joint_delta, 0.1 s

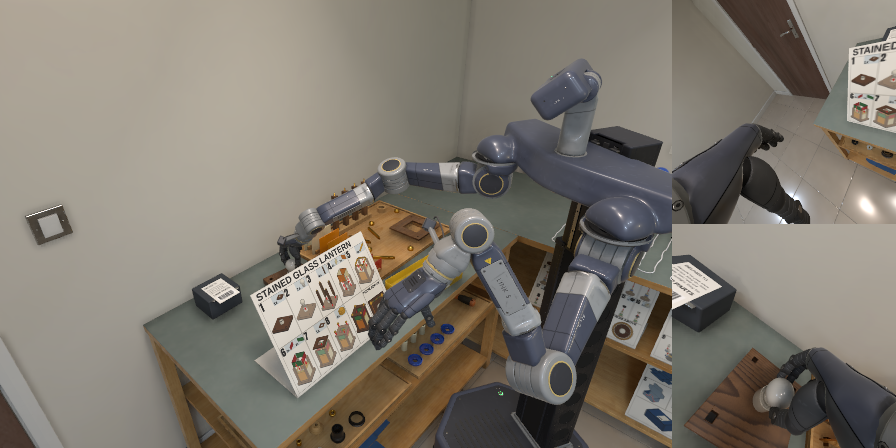R joints 37 81 -108 40 59 -60 81, 657 -467 93, 0 0 -100, 46 -89 0, 36, tips 14 21 124, 24 72 125, 6 72 124, -10 41 57, -21 40 52. L joints 28 69 -32 98 36 -116 25, 535 210 362, 0 0 -100, -100 0 0, 96, tips 15 12 123, 21 -106 124, 4 -106 125, -13 -107 122, -28 -104 102. Torso joints 579. Base. Camera 800 796 963, -21 -84 -49, -96 26 -4

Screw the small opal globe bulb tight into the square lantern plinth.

R442491512416509435569485t502513498i499494499m500497499r499501499l501500500 L500500500501500500500500 B500500500
